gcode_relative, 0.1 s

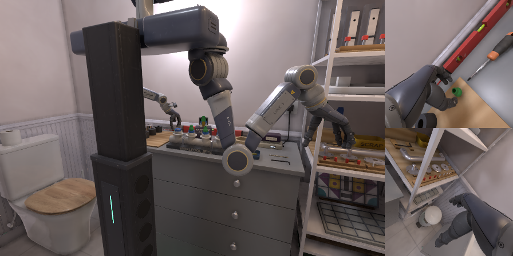R 209 -565 188, 0 1 -100, 50 -87 -1, 96, tips 15 -12 123, 21 106 124, 4 106 125, -13 107 122, -28 104 102. L 623 292 66, 0 0 -100, -99 17 0, 43, tips 15 -18 125, 24 -75 125, 6 -76 125, -10 -40 66, -22 -39 60. Base. Camera -524 -485 388, 85 47 -24, 48 -88 -1

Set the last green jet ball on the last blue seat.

T2 G91 G1 X0.0 Y0.2 Z-10.6 A0.0 B0.0 C0.0 S34.2
T2 M100 (thumb) 0.0 -1.8 0.0
T2 M100 (index) 0.0 1.6 0.0
T2 M100 (middle) 0.0 1.6 0.0
